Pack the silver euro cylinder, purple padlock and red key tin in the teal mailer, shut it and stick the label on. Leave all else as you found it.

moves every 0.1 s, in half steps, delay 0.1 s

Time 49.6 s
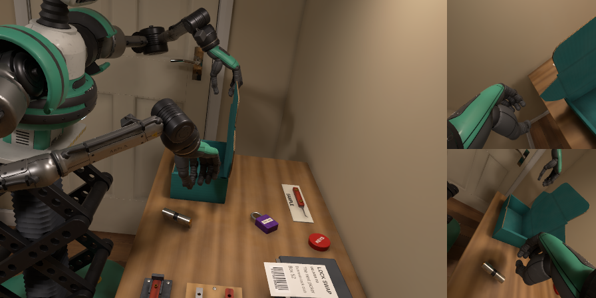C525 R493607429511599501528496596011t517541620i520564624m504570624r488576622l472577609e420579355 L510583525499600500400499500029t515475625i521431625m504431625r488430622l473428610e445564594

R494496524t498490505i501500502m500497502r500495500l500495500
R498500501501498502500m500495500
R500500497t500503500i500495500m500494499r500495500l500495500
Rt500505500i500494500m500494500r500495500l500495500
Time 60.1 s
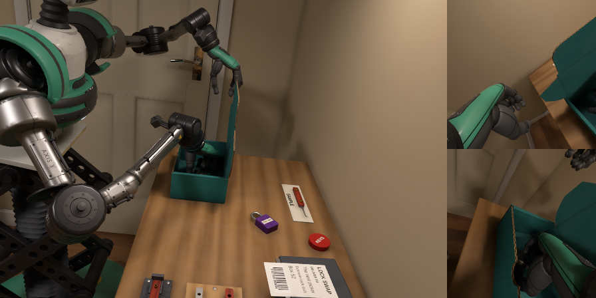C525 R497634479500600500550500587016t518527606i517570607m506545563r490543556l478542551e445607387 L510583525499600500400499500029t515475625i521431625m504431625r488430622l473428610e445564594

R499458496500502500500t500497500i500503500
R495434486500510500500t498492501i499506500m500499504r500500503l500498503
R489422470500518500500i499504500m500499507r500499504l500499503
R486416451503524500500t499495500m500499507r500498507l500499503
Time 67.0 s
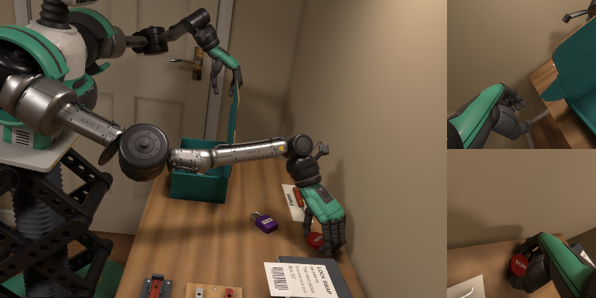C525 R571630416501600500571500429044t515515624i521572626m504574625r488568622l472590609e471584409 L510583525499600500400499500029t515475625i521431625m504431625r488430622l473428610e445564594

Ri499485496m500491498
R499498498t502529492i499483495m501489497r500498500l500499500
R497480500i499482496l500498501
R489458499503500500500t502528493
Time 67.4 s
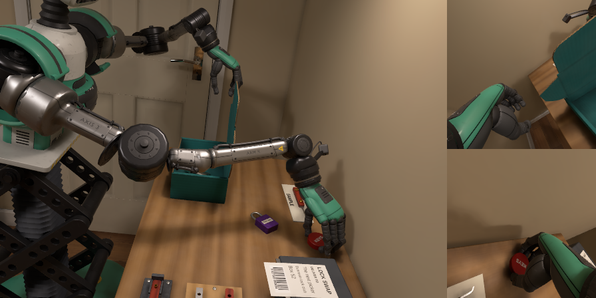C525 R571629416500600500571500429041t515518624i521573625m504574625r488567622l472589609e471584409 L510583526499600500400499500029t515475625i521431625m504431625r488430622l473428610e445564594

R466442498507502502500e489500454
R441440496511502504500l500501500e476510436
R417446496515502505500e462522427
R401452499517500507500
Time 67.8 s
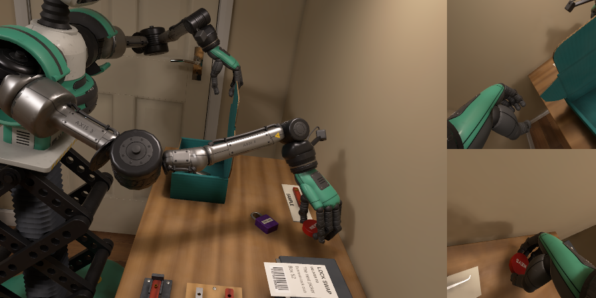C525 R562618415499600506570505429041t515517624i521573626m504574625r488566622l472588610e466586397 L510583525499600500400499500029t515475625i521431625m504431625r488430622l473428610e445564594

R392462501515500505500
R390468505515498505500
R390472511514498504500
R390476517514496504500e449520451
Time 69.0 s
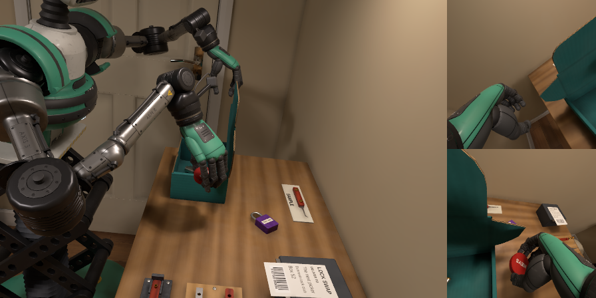C525 R499605438495597525581518445041t515517624i521573626m504574625r488566622l472588610e445583368 L510583525499600500400499500029t515475625i521431625m504431625r488430622l473428610e445564594

R471512613496474495500e564486553
R482518614493472495500e568492566
R494520612491470492500e564502579
R504526611491468492500e557510586
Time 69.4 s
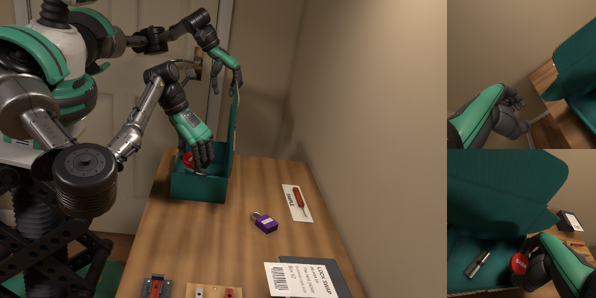C525 R494608461495598520591513461041t515517624i521573626m504574625r488566622l472588610e459582382 L510583525499600500400499500029t515475625i521431625m504431625r488430622l473428610e445564594

R512532609488468492500e551508588
R518540603485466492500e541504586
R522544592484466490500e530502577
R522546574485468492500e520502559
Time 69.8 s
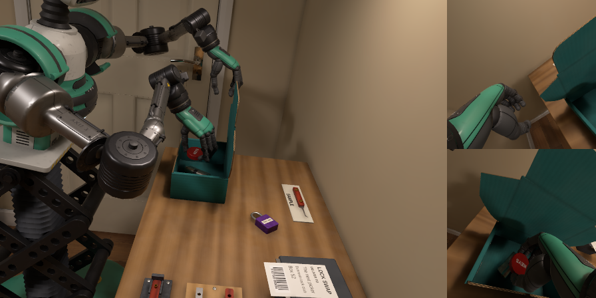C525 R496616483497600508599505484041t515517624i521573626m504574625r488566622l472588610e469583401 L510583525499600500400499500029t515475625i521431625m504431625r488430622l473428610e445564594

R514544543489476494500e509504532
R507540518493484495500
R503536503
R500532500
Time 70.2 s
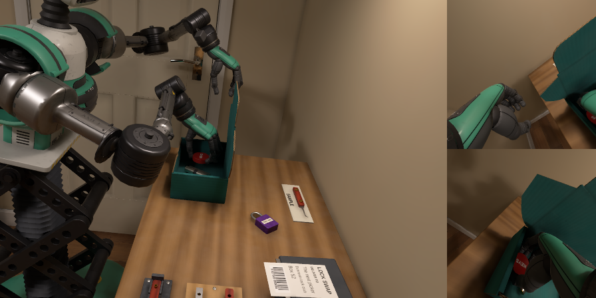C525 R499625491500600499600500500041t515517624i521573626m504574625r488566622l472588610e470584406 L510583526499600500400499500029t515475625i521431625m504431625r488430622l473428610e445564594

R500518500
hold
hold
hold
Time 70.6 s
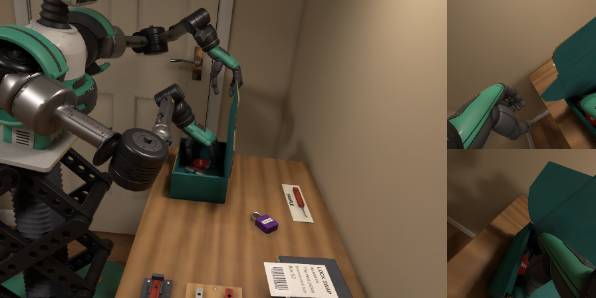C525 R499628491500600500600500500041t515517624i521573626m504574625r488566622l472588610e469585405 L510583525499600500400499500029t515475625i521431625m504431625r488430622l473428610e445564594

R499500498t501519496i500488497m500493498
R500502500t500504500i500497500m500498500l500501500
R500502500t500499500i500501500m500501500r500501500
R500498500t500499500i499502500m500502500r500502500l500501500
R500480500t500499500i500502500m500502500r500503500l500502499
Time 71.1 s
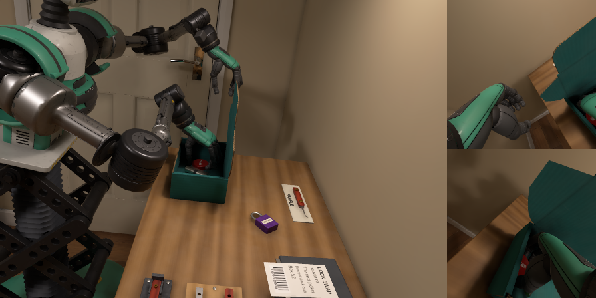C525 R499628491500600500600500500046t515515624i521574626m504576626r488567622l472589609e469586405 L510583525499600500400499500029t515475625i521431625m504431625r488430622l473428610e445564594

R497456497t500498500i500502500m500502500r500503500l500503499
R491432484t500495500i500508500m500506500r500509500l500507497
R484420466t500493500i500510500m500509500r500512500l500510496e503466473
R478418445500498503500t500495500m500507500r500512500e496464453
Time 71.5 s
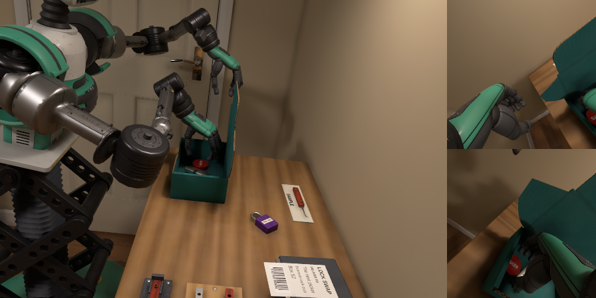C525 R497616488500600500600500500057t515510625i521582626m504582626r488576622l473593608e470581402 L510583526499600500400499500029t515475625i521431625m504431625r488430622l473428610e445564594

R475420429500496503500t500498500r500509500l499505498e486468435
R477424419501496504500l499501500e475470426
R482426415501494504500l500499501e468470421
R489430411501492504500l500497501e459470419
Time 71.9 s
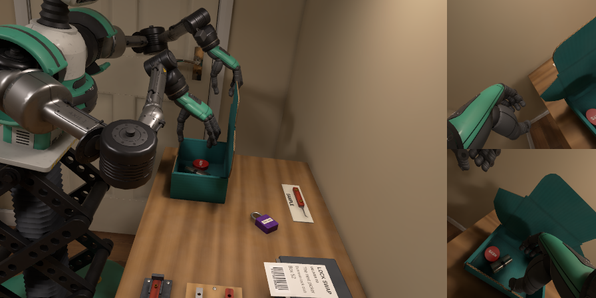C525 R493599472498600501600502503063t515508625i521585626m504585626r488585622l472597606e465574387 L510583525499600500400499500029t515475625i521431625m504431625r488430622l473428610e445564594

R496432410501490504500l500496502e450470419
R506432407501488504500l500498501
R515436407501486504500l500499501
R525442407501484504500l500497501
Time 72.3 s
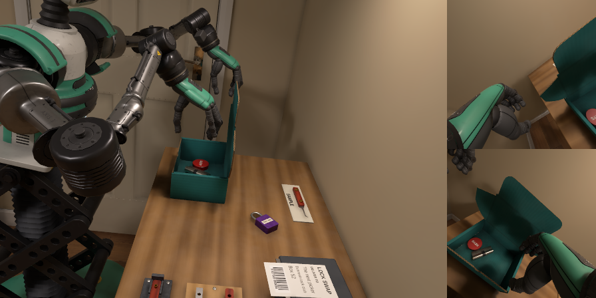C525 R494585452495600502599504512063t515508625i521585626m504585626r488585622l472592608e453568370 L510583525499600500400499500029t515475625i521431625m504431625r488430622l473428610e445564594

R537448409503480503500l500497501
R552464417503476500500l500497501
R566482427502472499500
R578508440502468499500
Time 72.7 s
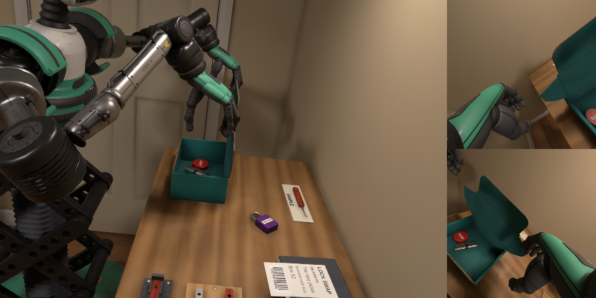C525 R504578434493600503596505529063t515508625i521585626m504585626r488585622l472588609e442566362 L510583525499600500400499500029t515475625i521431625m504431625r488430622l473428610e445564594

R587530456500466497500
R588552471499466496500
R586566483500466494500
R580578491499468493500
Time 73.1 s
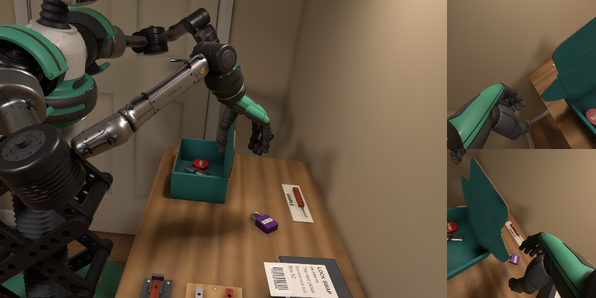C525 R523587427494600503585504552063t515508625i521585626m504585626r488585622l472588610e445571364 L510583525499600500400499500029t515475625i521431625m504431625r488430622l473428610e445564594

R574586497498470494500e525526526
R564592500498472494500
R555596502498474494500
R542602506498476494500
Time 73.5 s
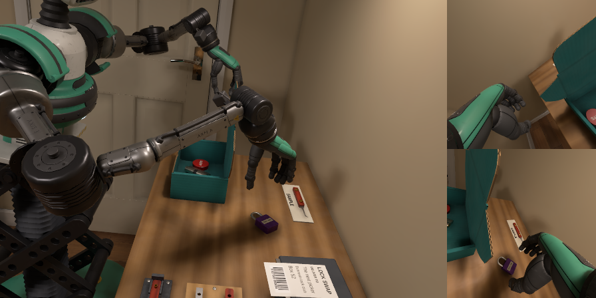C525 R537606427497600501572501569063t515508625i521585626m504585626r488585622l472588610e450577370 L510583525499600500400499500029t515475625i521431625m504431625r488430622l473428610e445564594

R528598505498480494500
R514578504499488496500
R503552503500494497500
R498526501
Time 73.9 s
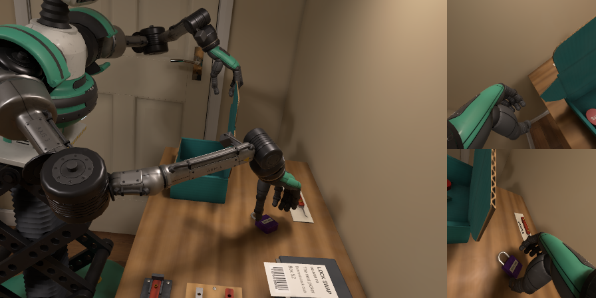C525 R541623427500600500565500576063t515508625i521585626m504585626r488585622l472588610e451583374 L510583525499600500400499500029t515475625i521431625m504431625r488430622l473428610e445564594

hold
R500500503
hold
hold
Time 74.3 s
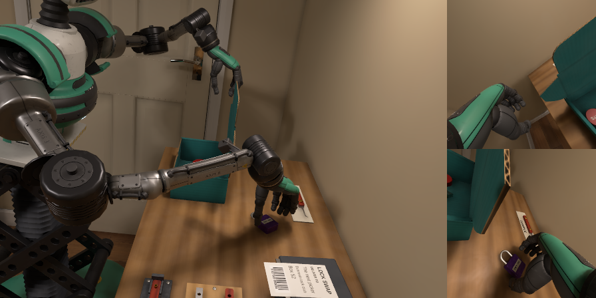C525 R541624427500600500565500576063t515508625i521585626m504585626r488585622l472588610e451584374 L510583525499600500400499500029t515475625i521431625m504431625r488430622l473428610e445564594

hold
R496508498t500504500i500497500m500495500r500495500l500497500
R495516497
R496520498t500504500m500494500r500495500l500497499
R499518498t500504500i500497500m500494500r500495500l500497499
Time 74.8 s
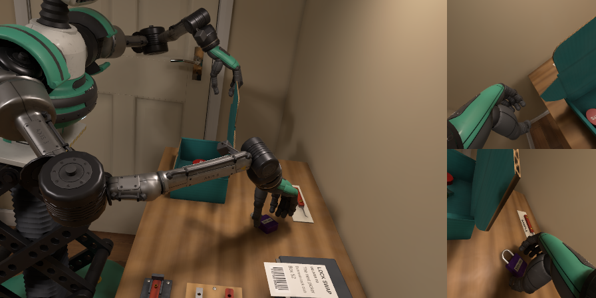C525 R540626427500600500565500576056t515511625i521583626m504581626r488581622l473585610e450585373 L510583525499600500400499500029t515475625i521431625m504431625r488430622l473428610e445564594

R500514500t500504500i500496500m500494500r500495500l500496500
R500510500t500504500i500496500m500494500r500495500l500494500
R500506500t500504500i500494500m500494500r500495500l500494500
R500504500t500504500i500494500m500494500r500494500l500495500
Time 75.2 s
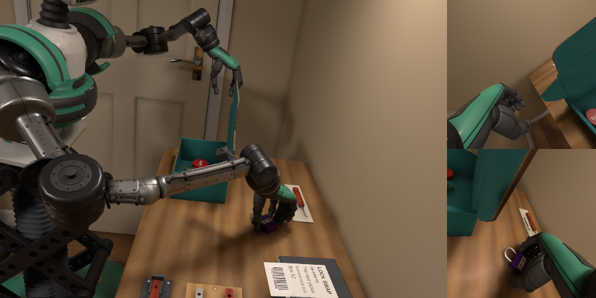C525 R540629427500600500565500576045t515516625i521578626m504574626r488575622l473578609e450586374 L510583525499600500400499500029t515475625i521431625m504431625r488430622l473428610e445564594

R498502501500498500500t500504500i500493500m500494500r500494500l500495500
Rt500504500i500493500m500494500r500494500l500495500
Rt500505500i500493500r500494500l500495500
Rt500506499i500495499m500498499r500495500l500493500
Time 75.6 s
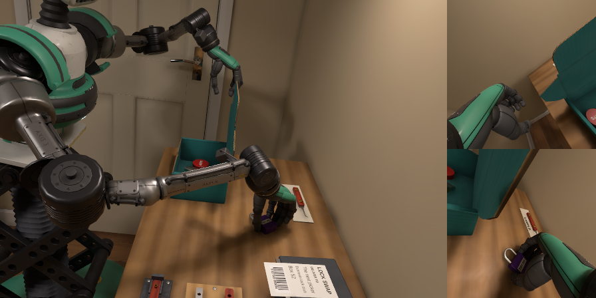C525 R540630427500600500564500577036t515518625i521571626m504568626r488567622l472572609e450586374 L510583525499600500400499500029t515475625i521431625m504431625r488430622l473428610e445564594

Rt501518496i500491497m500496497l500494500
Rt503528493i499486496m501493497
Rt503530491i499485495m501492497r500495498
Rt503530491i499483495m500490497l500498500
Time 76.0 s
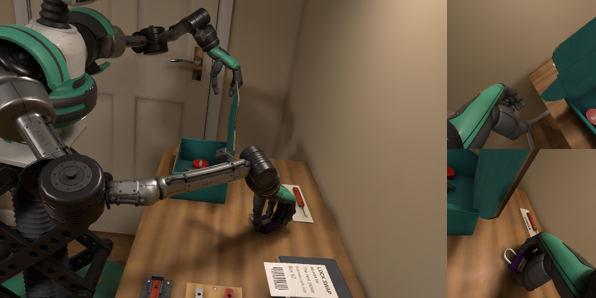C525 R540630427500600500564500577033t515520624i521570626m504567625r488564622l472565609e450586374 L510583525499600500400499500029t515475625i521431625m504431625r488430622l473428610e445564594

Rm500490497
Rt502529491
R500496500
R499482498
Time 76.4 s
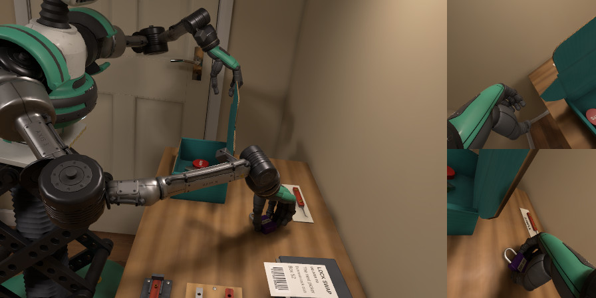C525 R540630427500600500564500577033t516521624i521570625m504567625r488563622l472564609e450586374 L510583525499600500400499500029t515475625i521431625m504431625r488430622l473428610e445564594

R493462495
R473446484
R447442472e461470452
R423448464t500529491
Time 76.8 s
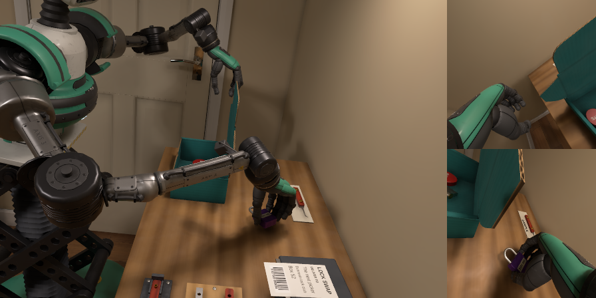C525 R537622425500600500564500577033t516521624i521570625m504567625r488563622l472564609e446582368 L510583526499600500400499500029t515475625i521431625m504431625r488430622l473428610e445564594

R408454461
R397462470
R392470483
R393474506
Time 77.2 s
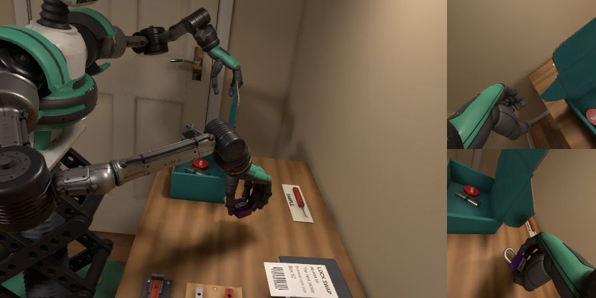C525 R517613418501600500564499577033t516521624i521570625m504567625r488563622l472564609e428573356 L510583525499600500400499500029t515475625i521431625m504431625r488430622l473428610e445564594

R397478528
R413482555
R431486576
R452488595501502504500
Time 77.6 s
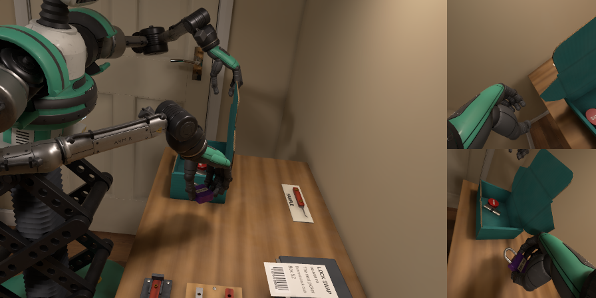C525 R497608425501600500564500577033t516521624i521570625m504567625r488563622l472564609e419567352 L510583525499600500400499500029t515475625i521431625m504431625r488430622l473428610e445564594

R471490607500506506500e571542526
R488496611499520508500e596558546
R501502605498534510500e608558563
R508514586498538504500
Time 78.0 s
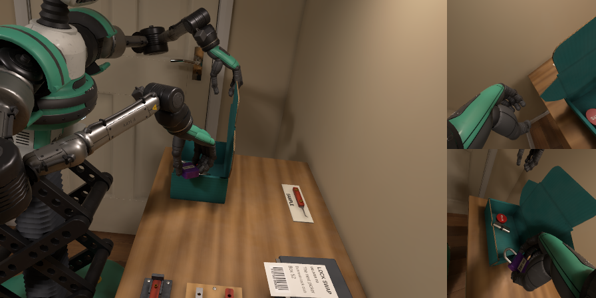C525 R491607447496600499572503569033t516521624i521570625m504567625r488563622l472564609e437578361 L510583525499600500400499500029t515475625i521431625m504431625r488430622l473428610e445564594

R514526562499536496500
R516546537501526492500
R519564518503516492500t499529491i500483496
R512566505
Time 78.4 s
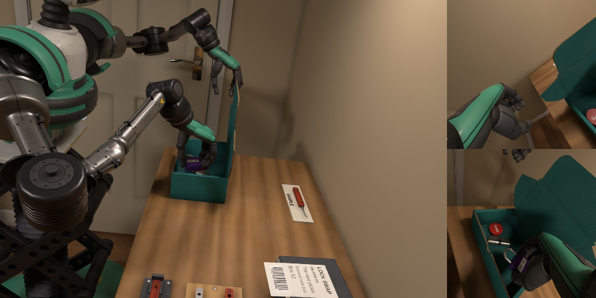C525 R495615459498600499586502551033t515521624i521570625m504567625r488563622l472564609e444586369 L510583526499600500400499500029t515475625i521431625m504431625r488430622l473428610e445564594

R507558499500502497500
R503548497
R500536497
R499520498
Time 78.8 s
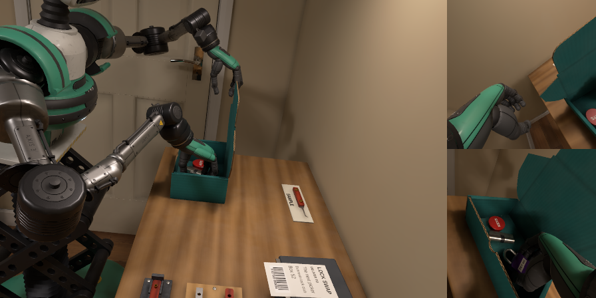C525 R496627460500600500587500550033t514520624i521570626m504567625r488564622l472564609e442589369 L510583525499600500400499500029t515475625i521431625m504431625r488430622l473428610e445564594

hold
hold
hold
R500500500t500515497i500492498m500495499r500498499
R500502500t501500500i500499500m500499500r500499500
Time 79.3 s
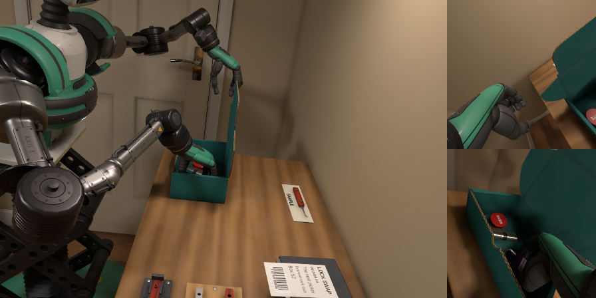C525 R496628460500600500587500550033t514520624i521570626m504567626r487564622l472564609e441590369 L510583525499600500400499500029t515475625i521431625m504431625r488430622l473428610e445564594

Rt500499500i500501500m500501500r500501500l500501500
R500498500t500499500i500502500m500502500r500502500l500502500
R499480498t500499500i500503500m500503500r500503500l500503500
R497454500t500498500i500503500m500503500r500503500l500504500
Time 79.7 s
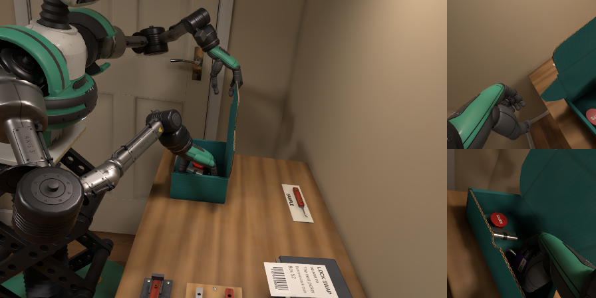C525 R496627460500600500587500550039t514517625i521572626m504569626r487566622l472566609e442589369 L510583525499600500400499500029t515475625i521431625m504431625r488430622l473428610e445564594

R490426498498506507500t500494500i500507500m500509500r500510500l500512500
R482406492496512514500t500496500i500507500m500510500r500511500l500513500e532464506
R477396480497518518500r500510500l501511500e530456503
R475396469500524518500t501500500l500506500e520456499
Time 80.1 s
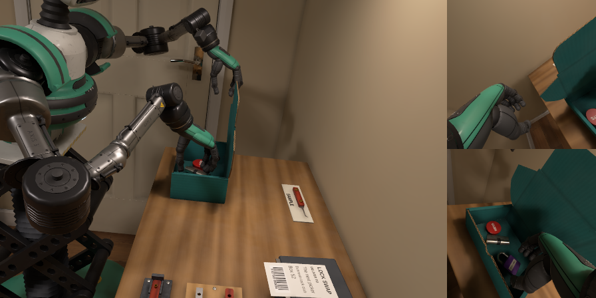C525 R493609457492600499590507543052t514513625i521579626m504579626r487578622l472579609e447583369 L510583526499600500400499500029t515475625i521431625m504431625r488430622l473428610e445564594

R489400451503526519500l500503500
R509406437506528516500r500501500
R529414427513528512500t500501500
R542424423521528506500
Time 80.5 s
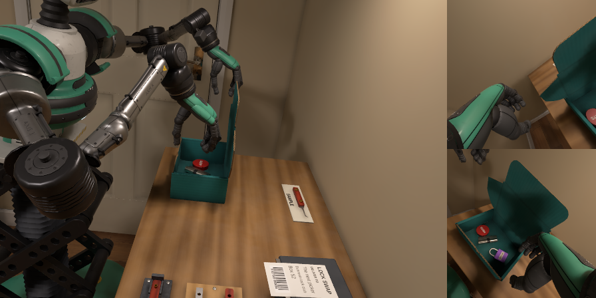C525 R494589445482598507596516524052t515513625i521580626m504580626r487580622l472582609e446575366 L510583526499600500400499500029t515475625i521431625m504431625r488430622l473428610e445564594

R558434423528528499500
R573448428534528494500
R586468438539526490500
R596488446541522486500
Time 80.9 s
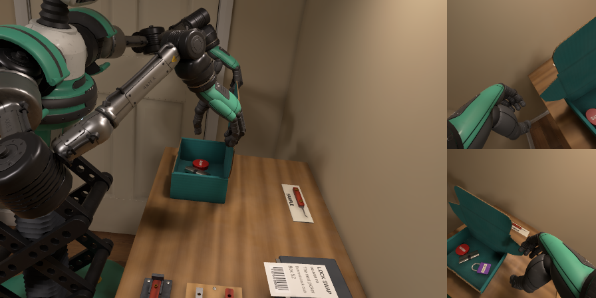C525 R509578431489593534599509508051t515514625i521580626m504580626r487580622l472582609e437572360 L510583525499600500400499500029t515475625i521431625m504431625r488430622l473428610e445564594

R602504456538516486500
R602514464529512488500
R584516477516506491500e523518517
R560512487e526508517
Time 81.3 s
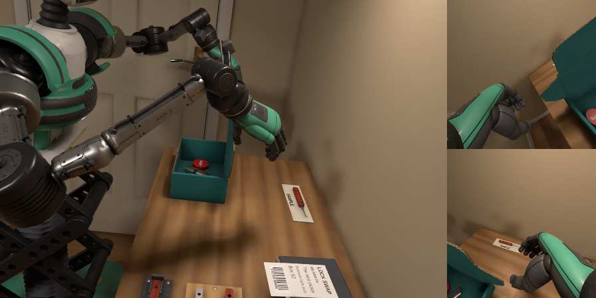C525 R530579424499584554600501501051t515514625i521580626m504580626r487580622l472582609e438577361 L510583525499600500400499500029t515475625i521431625m504431625r488430622l473428610e445564594

R531506496
hold
hold
hold
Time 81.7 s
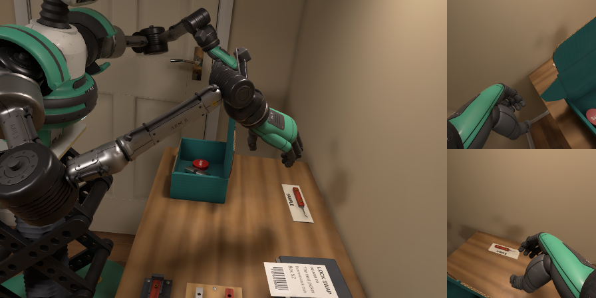C525 R534580424500584554600500500051t515514625i521580626m504580626r487580622l472582609e440577363 L510583525499600500400499500029t515475625i521431625m504431625r488430622l473428610e445564594

R500502500 B499500500
B491498500
B477496500
R492494499 B462493500
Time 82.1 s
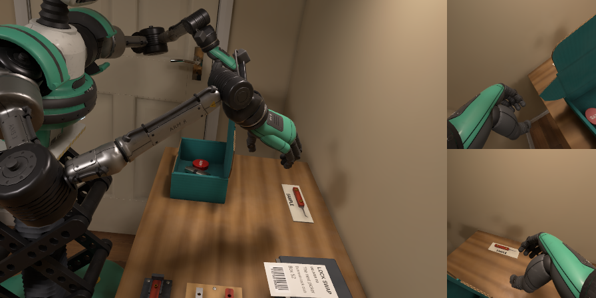C525 R532581423499584554600501500051t515514625i521580626m504580626r487580622l472582609e436577362 L508584525498600500400498500029t515475625i521431625m504431625r488430622l473428610e440564593

B451492499
B447491499
B450492499
B460493500
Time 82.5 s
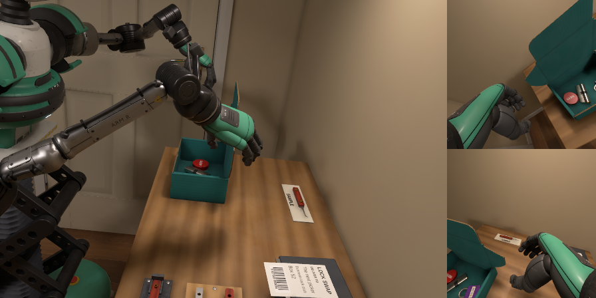C525 R507579419501584554600499500051t515514625i521580626m504580626r487580622l472582609e414577358 L483582521499600500400499500029t515475625i521431625m504431625r488430622l473428610e419564590

B474495500
hold
hold
hold
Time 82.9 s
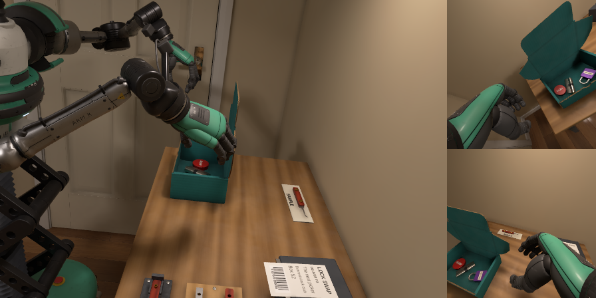C525 R501580418500584554600499500051t515514625i521580626m504580626r487580622l472582609e408577357 L477583519499600500400499500029t515475625i521431625m504431625r488430622l473428610e413564588

hold
hold
hold
hold
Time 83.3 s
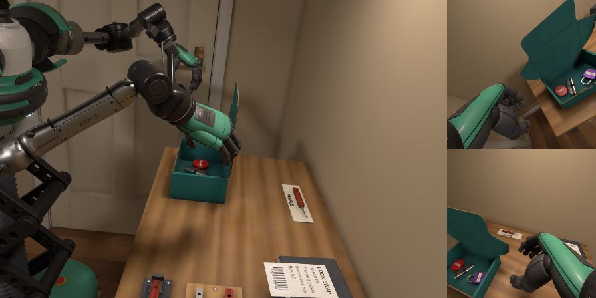C525 R501580418500584554600500500051t515514625i521580626m504580626r487580622l472582609e408577357 L478583520499600500400499500029t515475625i521431625m504431625r488430622l473428610e413564589

R503502500
hold
hold
R513498515t500504500i500496500m500496500r500496500l500497500 L512484487
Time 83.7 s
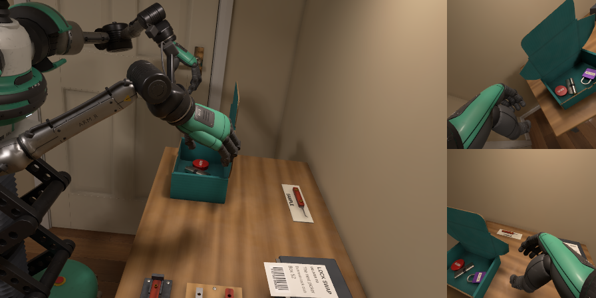C525 R502580418500584554600500500051t515514625i521580626m504580626r487580622l472582609e408577357 L478583520499600500400499500029t515475625i521431625m504431625r488430622l473428610e413564588

R530498532t500509500i500494500m500494500r500495500l500492500 L529466469499500498500
R553500549t500505500i500494500m500494500r500495500l500490500 L550452454
R564502558t500504500i500493500m500494500r500495500l500496500 L562442443496500498500
R554500553t500504500m500495500r500495500l500497500 L565436438
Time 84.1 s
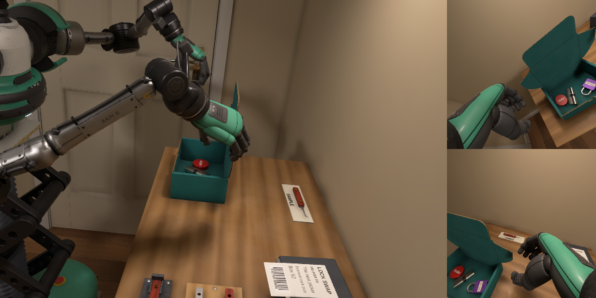C525 R511580427500584554600500500038t515520625i521573626m504573626r487574622l472573609e419578366 L488573511499600499400499500029t515475625i521431625m504431625r488430622l473428610e425561578

R536498538502502499500t500501499i500498499m500499499r500496500 L562434438495500497500
R517498520t500505499i500496499m500497499 L564434436493500498500
Rt500502500i500499500m500499500 L567436436493500498500
R500498500 L573450434493500498500
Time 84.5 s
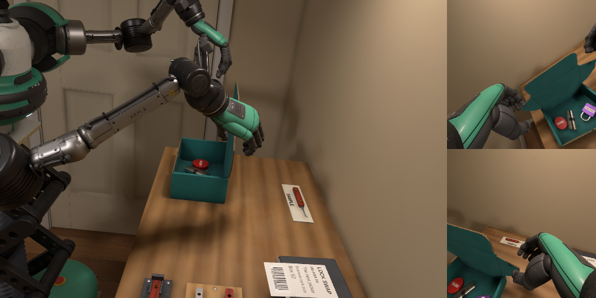C525 R516580433500584555600500500029t515525624i521568625m504569625r487570622l472572609e424578371 L502560497500600495400500501029t515475625i521431625m504431625r488430622l473428610e436554561

Ri500501500 L577466436e528462420
L564484449496498498500
L546494465
L525500483
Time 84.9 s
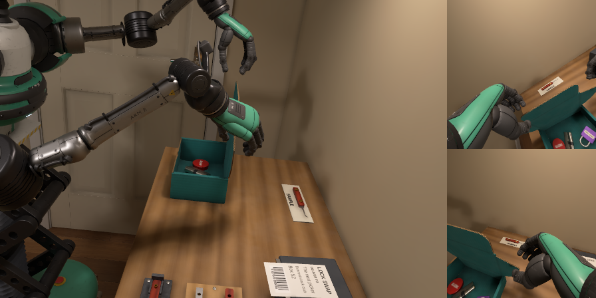C525 R517580433500584555600500500030t515524624i521569625m504570626r487570622l472572609e424578371 L515555486499600492400499500029t515475625i521431625m504431625r488430622l473428610e441548546

hold
hold
hold
L503524495500502500500t500497500i500503500m500503500r500503500l500503500
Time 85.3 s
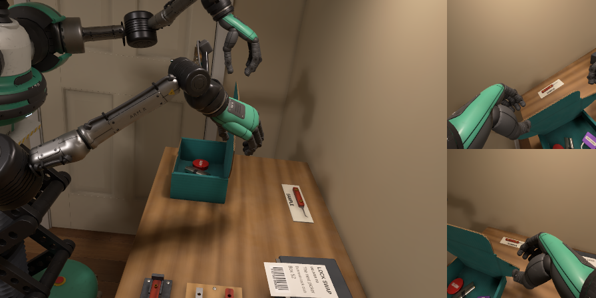C525 R516580433501584555600500500030t515524624i521569625m504570626r487570622l472572609e424578371 L517555485500600491400500500029t515475625i521431625m504431625r488430622l473428610e442548545

L505548490t500495500i500505500m500505500r500505500l500505500
L502554493t500495500i500505500m500505500r500505500l500505500
L500544497t500495500i500505500m500505500r500505500l500506500
L499532498t500496500i500505500m500505500r500505500l500506500
